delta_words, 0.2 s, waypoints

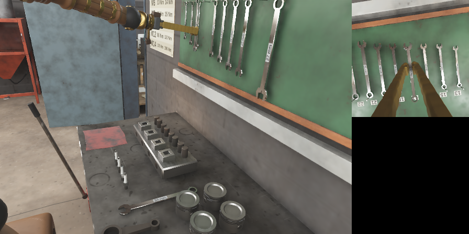R 88 83 1235, 90 15 41, -42 0 91, 12. Camera 689, 1 41 91, 100 -4 0

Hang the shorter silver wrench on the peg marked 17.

R right 11 up 1 away 3 tipright 1 close 12
